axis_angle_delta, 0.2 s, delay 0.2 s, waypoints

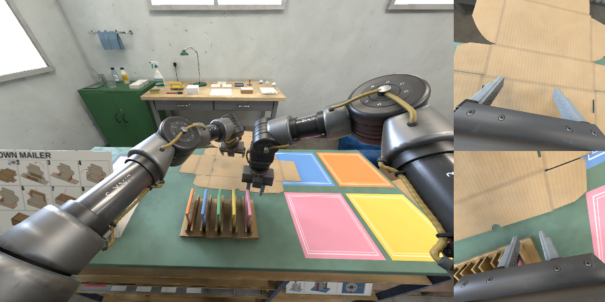R 532 -64 47, 0 0 -100, -8 -100 0, 40. L 777 43 38, 50 -3 -87, -7 -100 0, 100. Base. Head 6 38. Camera 136 9 561, 78 8 -62, 10 -99 0

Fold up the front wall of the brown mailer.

right position: 0.0 -0.1 -0.1; rotation: -0.70 -0.63 -0.34 0.3
left position: 0.3 -0.2 -1.7; rotation: -0.39 0.88 0.26 0.4
base: 0.0 0.0 0.0
